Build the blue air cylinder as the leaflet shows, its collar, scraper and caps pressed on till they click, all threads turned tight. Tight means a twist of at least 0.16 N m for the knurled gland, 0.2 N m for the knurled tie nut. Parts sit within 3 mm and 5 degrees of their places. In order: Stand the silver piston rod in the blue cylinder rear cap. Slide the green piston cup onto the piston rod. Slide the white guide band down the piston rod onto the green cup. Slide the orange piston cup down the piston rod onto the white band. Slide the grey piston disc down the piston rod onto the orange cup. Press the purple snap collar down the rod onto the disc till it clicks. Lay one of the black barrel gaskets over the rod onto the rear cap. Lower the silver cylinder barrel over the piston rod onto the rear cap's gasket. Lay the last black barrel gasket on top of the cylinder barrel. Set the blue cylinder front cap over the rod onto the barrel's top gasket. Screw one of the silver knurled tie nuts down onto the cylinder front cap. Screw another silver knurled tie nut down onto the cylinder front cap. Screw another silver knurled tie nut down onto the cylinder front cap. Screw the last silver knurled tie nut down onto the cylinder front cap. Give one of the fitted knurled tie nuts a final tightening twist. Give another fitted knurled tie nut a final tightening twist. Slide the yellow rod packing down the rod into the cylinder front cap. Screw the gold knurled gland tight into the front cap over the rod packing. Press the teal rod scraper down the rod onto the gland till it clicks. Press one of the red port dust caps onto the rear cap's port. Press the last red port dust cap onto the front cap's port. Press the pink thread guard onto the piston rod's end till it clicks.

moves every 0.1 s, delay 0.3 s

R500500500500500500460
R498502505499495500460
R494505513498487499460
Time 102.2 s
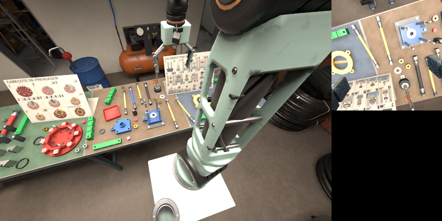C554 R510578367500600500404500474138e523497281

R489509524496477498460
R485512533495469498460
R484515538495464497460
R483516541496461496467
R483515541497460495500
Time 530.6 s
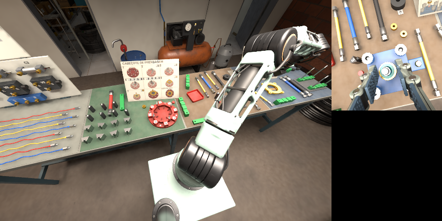C554 R642616397490590541597499525036e572538329

hold
hold
hold
hold
hold
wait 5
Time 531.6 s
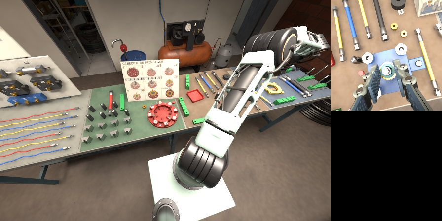C554 R642616397490591541597500525027e572538329

hold
R501499500
hold
R501498500
hold
hold
R500500500
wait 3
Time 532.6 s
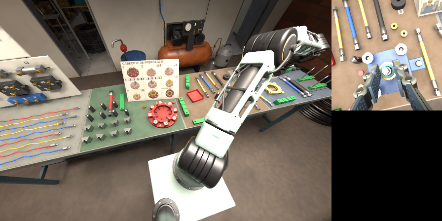C554 R642616397490590541597499525027e572538329

R500500500500500500510
hold
hold
hold
hold
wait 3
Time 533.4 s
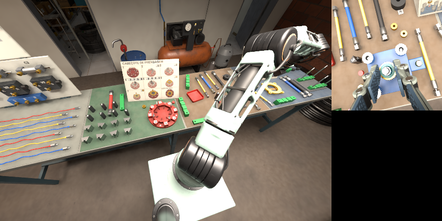C554 R642616397490590541597499525037e572538329

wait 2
R501489500
R500477500500501500531
R496465499501501500500
R487463498502501501500
R471475495503503501500
R456493493505504501500
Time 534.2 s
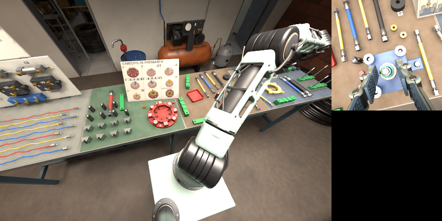C554 R642609397490590542597499524038e571535327

R453512493507505502500
R458526494508506502500
R469539497508506502500
R476547499508506502500e494497498
R483551500508507502500e503504505
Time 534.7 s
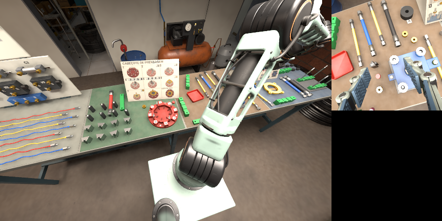C554 R624604394492585551599499517068e554518319

R486551500507506501500
R489547500506506500500
R491541501506505500500
R492534500505504501500
R495526500504503500500
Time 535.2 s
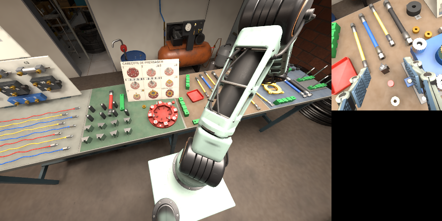C554 R613630394497577564600500505068e556520321

R496518500503502500500
R497512500502501500500
hold
R500501500
hold
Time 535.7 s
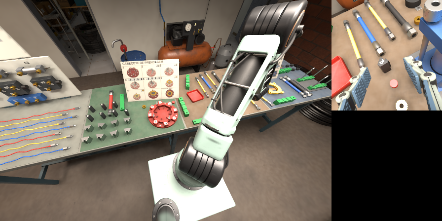C554 R610645394501571570600500499068e560525325

hold
R501509499500500500466
R502518499
R501524499501501499500
R500524499
